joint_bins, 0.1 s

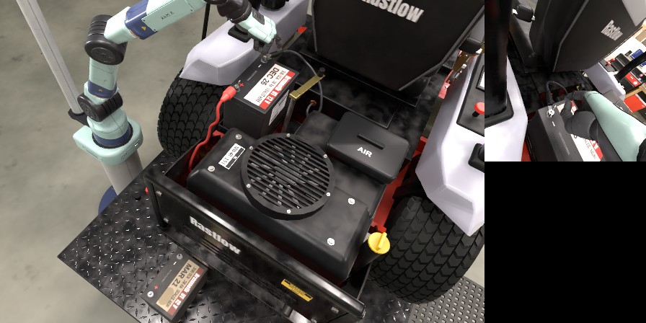R joints 2 25 34 30 -3 92 -11, 537 185 1352, -4 7 -100, 81 59 0, 0, tips 32 78 95, 30 111 121, 5 40 64, -10 38 59, -22 37 55. Camera 859 -480 1929, -23 50 -83, 84 54 9

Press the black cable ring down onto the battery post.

123 128 125 127 125 126 143 0 128 128 128 128 128 128 128 128 128 128 128 128 128 128 128
